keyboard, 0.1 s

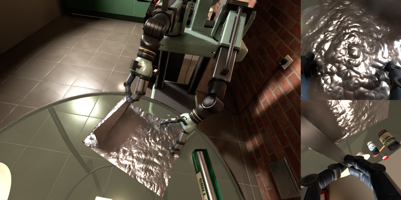R -39 393 332, -28 77 -58, 65 -29 -70, 0, tips 0 -15 144, 12 -4 145, -12 3 145. L 128 608 300, -62 76 -20, -26 5 97, 126, tips 0 75 146, 12 -74 147, -12 -74 146. Camera 625, 6 76 64, 100 -8 0

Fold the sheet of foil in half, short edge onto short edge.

-
